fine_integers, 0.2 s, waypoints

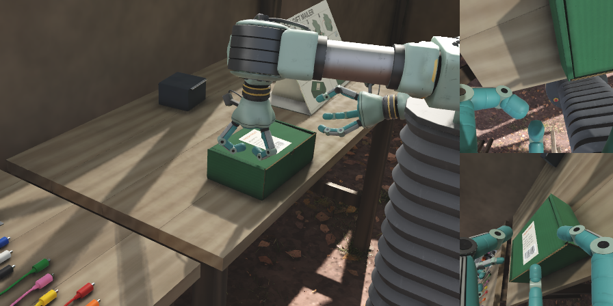R 458 -119 928, 91 28 -30, -28 -9 -95, 67, tips 0 -43 147, 35 19 147, -36 19 147. L 498 178 910, -1 8 -100, 23 -97 -8, 83, tips 0 111 126, 16 -9 108, -16 -10 108. Base. Camera -81 1155 1539, 48 -74 -48, -83 -56 5
45839,-11887,92757,-15881,11676,-8683,6706,0,-4343,14667,3542,1887,14678,-3619,1934,14677,49823,17765,90967,-30451,-3484,11,8329,0,11114,12616,1632,-950,10812,-1624,-969,10828,0,0,0

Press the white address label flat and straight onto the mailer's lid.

46737,-18534,94757,-16967,9392,-6956,7436,0,-4470,14658,3961,2243,14631,-3988,2248,14636,49451,27192,93967,-30180,-3754,119,8363,0,11186,12670,1615,-927,10907,-1656,-941,10821,85,-4,-1
